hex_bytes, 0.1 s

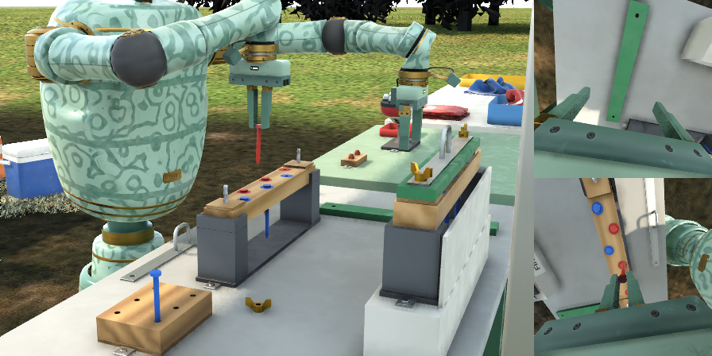R -15 230 1367, -1 100 1, -92 -1 40, 14. L 316 297 1527, 0 100 -1, -40 -1 -92, 110. Base. Camera 486, 0 24 97, 100 0 0

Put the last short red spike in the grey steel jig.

6D37F3811800800800FFF800800800800800800000800800800
